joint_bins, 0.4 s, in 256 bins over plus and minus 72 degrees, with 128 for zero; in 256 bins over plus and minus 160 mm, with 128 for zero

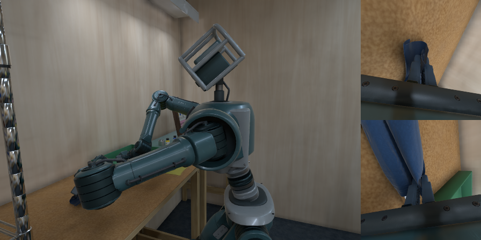R joints 110 11 -134 111 -135 64 43, 517 -69 28, 72 -7 -69, 67 -19 72, 6. L joints 76 45 -94 106 -142 51 -27, 567 131 24, 67 -24 -70, 68 -19 71, 4. Torso joints 349. Base. Camera 7 837 434, 20 -97 -14, -98 -20 -2

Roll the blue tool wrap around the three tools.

128 128 128 128 129 128 127 47 128 128 128 128 129 128 128 47 128 128 128 128
